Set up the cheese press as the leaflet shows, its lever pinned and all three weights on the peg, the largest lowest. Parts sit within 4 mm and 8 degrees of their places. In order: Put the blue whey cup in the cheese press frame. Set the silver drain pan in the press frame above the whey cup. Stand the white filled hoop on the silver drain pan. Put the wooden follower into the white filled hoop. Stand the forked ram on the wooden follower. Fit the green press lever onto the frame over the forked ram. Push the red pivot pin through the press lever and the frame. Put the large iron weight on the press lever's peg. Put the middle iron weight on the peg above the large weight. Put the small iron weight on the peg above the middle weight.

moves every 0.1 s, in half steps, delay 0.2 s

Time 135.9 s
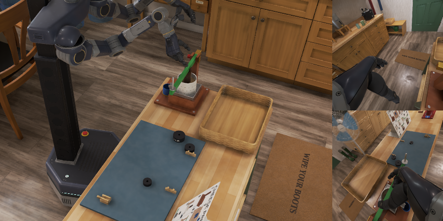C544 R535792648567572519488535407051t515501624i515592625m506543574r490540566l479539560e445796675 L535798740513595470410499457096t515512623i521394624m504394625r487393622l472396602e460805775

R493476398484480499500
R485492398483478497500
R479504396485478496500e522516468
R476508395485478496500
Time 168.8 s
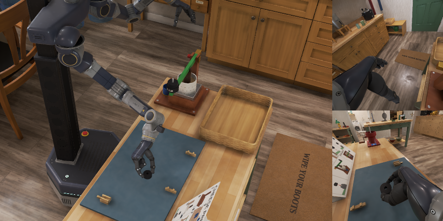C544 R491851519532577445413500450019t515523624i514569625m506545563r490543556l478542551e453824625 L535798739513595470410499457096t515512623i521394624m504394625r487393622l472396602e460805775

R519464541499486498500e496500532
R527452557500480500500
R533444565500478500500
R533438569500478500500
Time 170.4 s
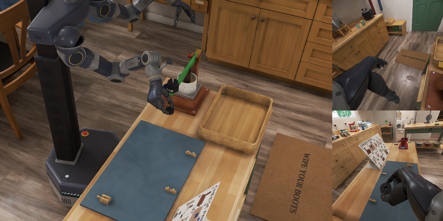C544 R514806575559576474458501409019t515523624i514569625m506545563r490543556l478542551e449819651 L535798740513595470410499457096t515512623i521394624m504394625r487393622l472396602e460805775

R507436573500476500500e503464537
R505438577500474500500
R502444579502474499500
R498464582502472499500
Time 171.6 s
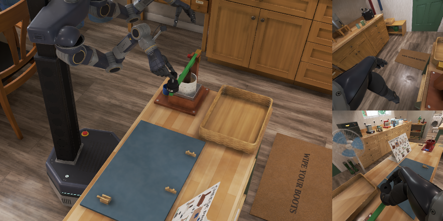C544 R517790613566576501499502400019t515523624i514569625m506545563r490543556l478542551e442813665 L535798740513595470410499457096t515512623i521394624m504394625r487393622l472396602e460805774

hold
R498502497
R497506499
R497506499
R496504498
R496506498
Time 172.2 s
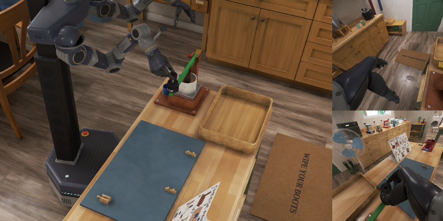C544 R517791614565576501499502400019t515523624i514569625m506545563r490543556l478542551e441814665 L535798740513595470410499457096t515512623i521394624m504394625r487393622l472396602e460805775

R498510497
R498516497
R496522498
R497522499
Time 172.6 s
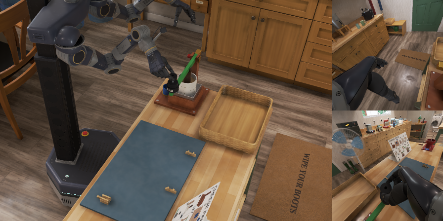C544 R517793613566575501499502400019t515523624i514569625m506545563r490543556l478542551e440815664 L535798740513595470410499457096t515512623i521394624m504394625r487393622l472396602e460805775

R497518499e487512499
Re492504503
R496502498
hold
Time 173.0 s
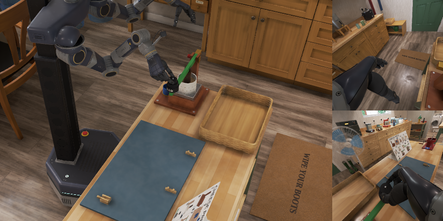C544 R517798614566575501499502400019t515523624i514569625m506545563r490543556l478542551e437819663 L535798740513595470410499457096t515512623i521394624m504394625r487393622l472396602e460805775

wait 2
Rt501510498i502490498
Rt500501500i500499500
Rt500498500i500501500
Rt500497500i500502500
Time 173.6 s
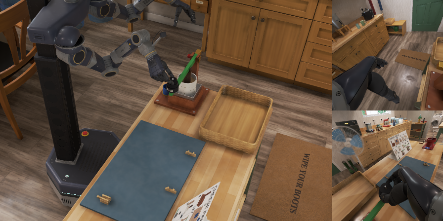C544 R516798614566576501499502400019t515523624i515570625m506545563r490543556l478542551e437819663 L535798740513595470410499457096t515512623i521394624m504394625r487393622l472396602e460805775

Rt500497500i500503500
Rt500493500i500508500m500499503r500499502l500499501
Rt500494500m500500506r500496503l501497503
Rm500499507r500499505l501498505
Rm500500506r500499504l500499503
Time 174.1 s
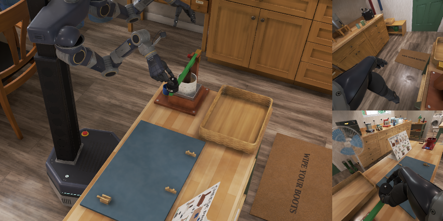C544 R516798614566576501499502400029t515517625i514577625m506544565r490542557l478541552e437819663 L535798740513595470410499457096t515512623i521394624m504394625r487393622l472396602e460805775

Rm500500505r500501505l500500502
Ri501500500l500500502
Rm500500502r500500503
Rr500500502l501500502
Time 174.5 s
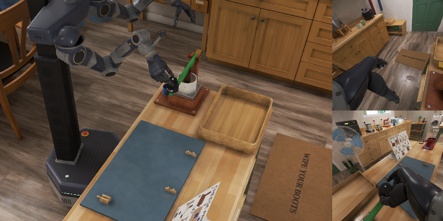C544 R516798614566576501499502400032t515514624i514579625m506544573r490541563l478539556e437819663 L535798740513595470410499457096t515512623i521394624m504394625r487393622l472396602e460805775

hold
Rr500499501l500500502
R492488498t501492500i500509500r500499501
R481466496t501485500i500515500l500500501
R466454482500504500500t500487500
R453456460500512500500
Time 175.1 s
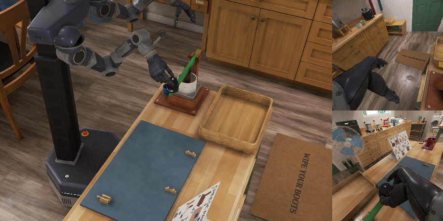C544 R516797614566576501499502400035t515512625i515581625m506544574r490540566l478539559e437818664 L535798740513595470410499457096t515512623i521394624m504394625r487393622l472396602e460805775

R448468439500518500500
R449480426500524500500
R451486419499526498500e526488489
R450488418500526500500
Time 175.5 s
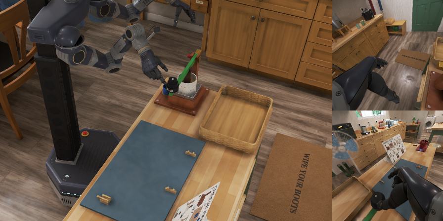C544 R507788606565576496492502400054t515499624i515594625m506544574r490540566l478539559e442814665 L535798740513595470410499457096t515512623i521394624m504394625r487393622l472396602e460805775

R450488421500526500500
R452490424500526500500
R458492432500522500500
R467492445500518500500
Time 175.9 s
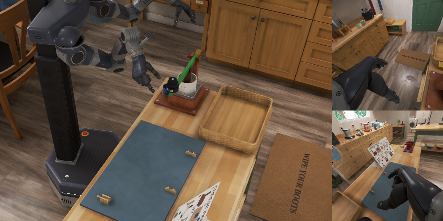C544 R496786588563575483472502404055t515499624i515594625m506544574r490540566l478539559e449811661 L535798740513595470410499457096t515512623i521394624m504394625r487393622l472396602e460805775

R476494466500512500500
R488498486
hold
R499500498
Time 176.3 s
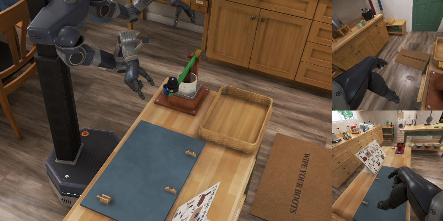C544 R489784576561576475460502409055t515499624i515594625m506544574r490540566l478539559e454808657 L535798740513595470410499457096t515512623i521394624m504394625r487393622l472396602e460805775

hold
hold
hold
hold
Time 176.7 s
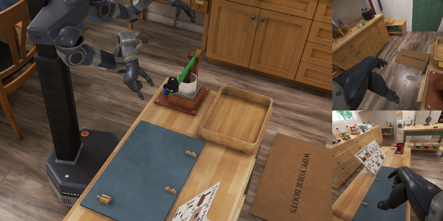C544 R489784576560576475459502409055t515499624i515594625m506544574r490540566l478539559e455808657 L535798740513595470410499457096t515512623i521394624m504394625r487393622l472396602e460805775

hold
hold
hold
hold
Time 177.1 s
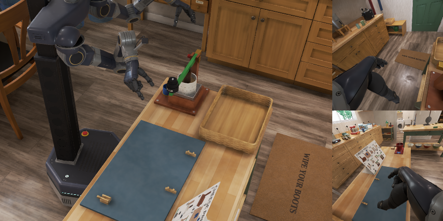C544 R489784576560576475459502409055t515499624i515594625m506544574r490540566l478539559e455808657 L535798740513595470410499457096t515512623i521394624m504394625r487393622l472396602e460805775

done
